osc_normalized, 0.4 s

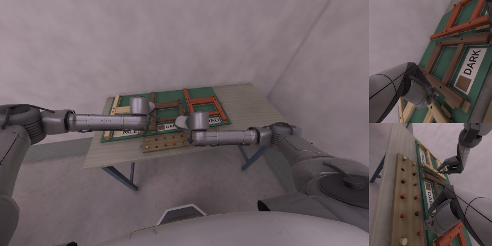R 558 -85 57, 23 -21 -95, 66 75 -1, 10, tips 15 32 134, 17 69 136, 6 47 80, -11 43 72. L 669 109 85, 12 29 -95, -92 39 0, 0, tips 17 -40 134, 18 -58 136, 7 -49 68, -11 -47 60. Base. Camera 132 -13 638, 63 -11 -77, -17 -98 0

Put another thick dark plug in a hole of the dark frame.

[-0.013, 0.071, -0.146, 0.000, 0.000, -0.005, 0.80, 0.000, 0.000, 0.000, 0.000, 0.000, 0.000, 0.000, 0.000, 0.000, 0.000, 0.000, 0.000, 0.157, 0.392, -0.016, -0.002, -0.005, 0.060, 1.00, 0.000, -0.001, -0.006, 0.000, 0.000, 0.000, 0.000, 0.000, 0.000, 0.000, 0.000, 0.000, 0.000, 0.000, 0.000]
